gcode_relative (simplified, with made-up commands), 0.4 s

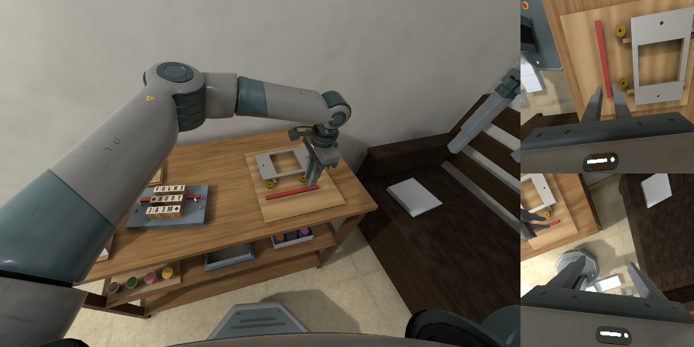R 388 -474 325, 0 0 -100, -30 -96 0, 102. L 536 -204 72, -1 0 -100, 98 18 0, 23. Base. Camera 132 -10 588, 65 -4 -76, -6 -100 0

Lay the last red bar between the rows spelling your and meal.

T1 G91 G1 X-0.1 Y0.4 Z0.2
T2 G91 G1 X-0.4 Y-0.5 Z0.2
